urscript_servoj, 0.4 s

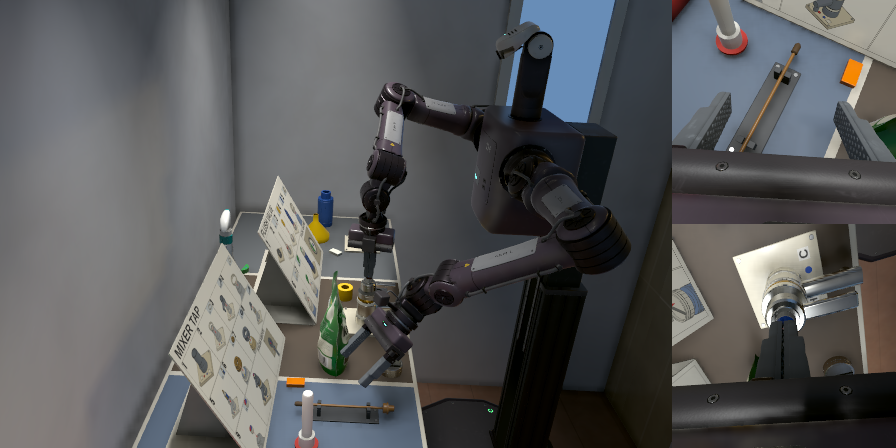R joints 106 -8 -111 86 -68 17 106, 411 105 161, 0 0 -100, -98 20 0, 0. L joints 23 95 -63 126 -10 -46 -66, 445 416 108, 66 26 -70, 37 -93 0, 90. Torso joints 761. Base. Camera 501 1371 860, 0 -91 -41, -100 -2 4
servoj([1.8518, -0.1329, -1.9370, 1.5067, -1.1799, 0.2994, 1.8491]) # right
rq_move(255) # right
servoj([0.4003, 1.6614, -1.0945, 2.1906, -0.1832, -0.7965, -1.1560]) # left
rq_move(45) # left
set_torso([0.761])
set_base([0.000, 0.000, 0.0000])

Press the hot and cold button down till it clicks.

servoj([1.9744, -0.1638, -1.9328, 1.4899, -1.2517, 0.4291, 1.5643]) # right
rq_move(243) # right
servoj([0.3995, 1.6615, -1.0951, 2.1899, -0.1809, -0.7956, -1.1570]) # left
set_base([0.000, 0.000, -0.0002])
